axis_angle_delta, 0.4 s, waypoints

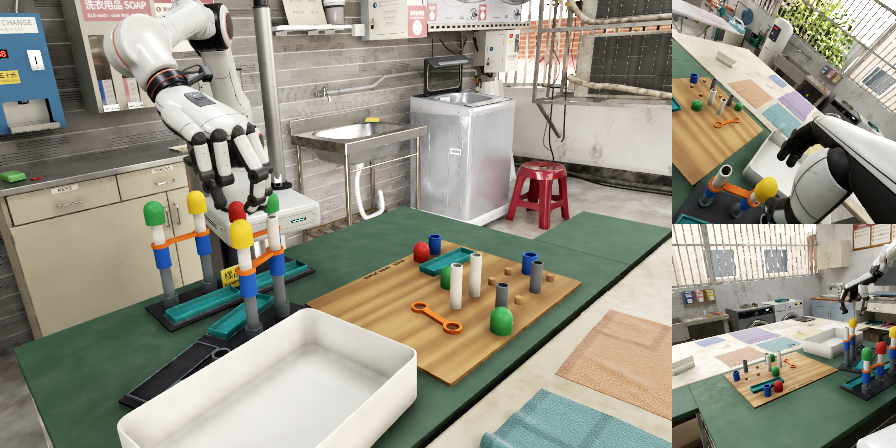R 671 -221 1093, 7 6 -100, 91 41 9, 63, tips 21 24 176, 33 109 178, 9 108 178, -14 59 90, -31 58 81. Base. Camera 1417 -451 1317, -82 46 -34, 50 86 -6

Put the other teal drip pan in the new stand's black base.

position: -0.1 4.8 0.1; rotation: -0.05 0.06 -1.00 1.2; gripper: 3.5; thumb: 0.0 1.5 0.0; index: 0.0 -1.5 0.0; middle: 0.0 -1.4 0.0; ring: 0.0 -0.2 0.4; little: 0.1 -0.2 0.3
base: 0.0 0.0 0.0
